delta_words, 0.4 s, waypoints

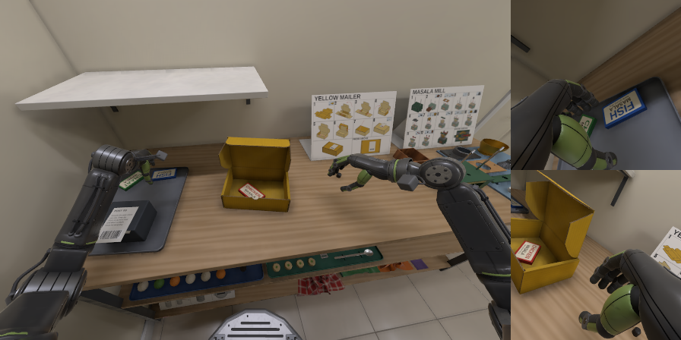R 263 392 372, -39 91 16, -47 -34 82, 42, tips 15 18 124, 22 75 125, 4 76 125, -12 75 122, -27 78 109. L -395 443 463, -12 98 17, 30 20 -93, 71, tips 15 -4 125, 21 -89 125, 4 -90 125, -13 -90 122, -27 -88 110. Base. Head 0 43. Camera 542, 0 68 73, 100 0 0

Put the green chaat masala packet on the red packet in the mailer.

R right 0 tipaway 0 open 1t500501500i500500500m500500500r500500500l499500500 L left 92 down 9 away 36 tipnear 2 ccw 30 tipright 8 open 1t500500500i500499500m500499501r500500500l499496498 E499500
